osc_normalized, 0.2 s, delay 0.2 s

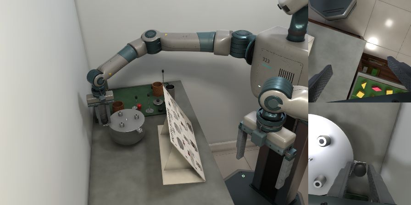R 682 -563 130, 0 0 -100, 93 -38 0, 37. L 548 251 398, 0 0 -100, 0 100 0, 128. Base. Camera 1094 558 1050, -44 -69 -58, -82 57 -5

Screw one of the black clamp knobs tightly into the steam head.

[0.000, 0.005, 0.000, 0.002, 0.000, 0.614, 0.42, 0.000, 0.000, 0.000, 0.000, 0.000, 0.000, -1.00, 0.000, 0.000, 0.000]
